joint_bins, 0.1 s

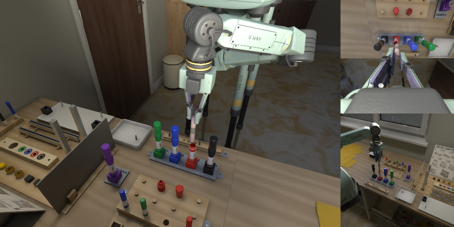R joints -82 111 65 110 61 104 132, 601 145 983, 1 -2 -100, 21 -98 2, 13. Torso joints 562. Base. Camera 1020 357 1355, -64 -46 -62, -57 82 -2

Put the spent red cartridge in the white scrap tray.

127 125 125 135 122 122 121 1 127 128 128 128
